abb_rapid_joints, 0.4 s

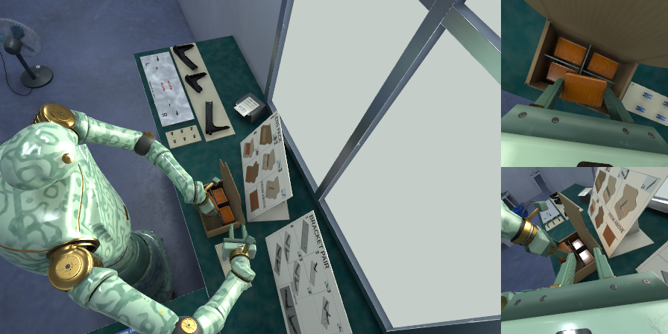R joints 96 54 -129 91 1 36 -120, 508 -199 1023, 30 84 -46, 92 -39 -11, 34. L joints 52 1 -72 82 66 -115 -63, 457 -32 916, 30 6 -95, 17 -99 -1, 75. Torso joints 423. Base. Camera 309 -537 2177, 26 42 -87, 92 -38 9
T_ROB_R: MoveAbsJ [95.7,54.4,-129.1,90.7,0.7,36.0,-120.1], vmax, fine, tool0;
T_ROB_R: g_MoveTo 34.0;
T_ROB_L: MoveAbsJ [51.5,1.4,-72.3,82.1,66.2,-115.4,-62.5], vmax, fine, tool0;
T_ROB_L: g_MoveTo 75.4;
Set_torso [423.2];
Set_base [0.0,0.0,0.0];

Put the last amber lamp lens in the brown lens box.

T_ROB_R: MoveAbsJ [90.7,36.9,-125.3,59.8,-25.6,66.7,-126.7], vmax, fine, tool0;
T_ROB_R: g_MoveTo 28.0;
T_ROB_L: MoveAbsJ [52.6,-2.3,-74.9,77.6,63.3,-107.8,-74.1], vmax, fine, tool0;
T_ROB_L: g_MoveTo 73.4;
Set_base [-0.1,-0.2,0.0];
